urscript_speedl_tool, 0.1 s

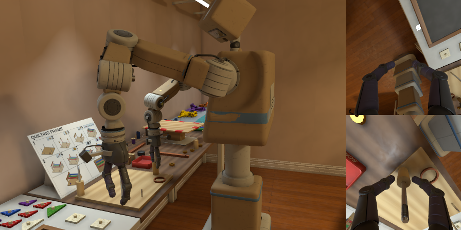R -99 479 1305, 1 100 -2, 39 -2 -92, 38, tips 0 -27 146, 0 27 147. L -152 331 677, 0 100 0, -65 0 76, 37, tips 0 27 146, 0 -26 147. Base. Camera 548, -1 18 98, 100 3 0

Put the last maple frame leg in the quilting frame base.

speedl(in_tool([-0.003, 0.001, -0.118, 0.00, 0.00, 0.00]), a=5) # right
rq_move(175) # right
set_thumb([0.000, 0.000, 0.000]) # right
set_index([0.000, 0.000, 0.000]) # right
speedl(in_tool([0.000, 0.000, 0.000, 0.00, 0.00, 0.00]), a=5) # left
rq_move(179) # left
set_thumb([0.000, 0.000, 0.000]) # left
set_index([0.000, 0.000, 0.000]) # left
set_base([0.000, 0.000, 0.00])
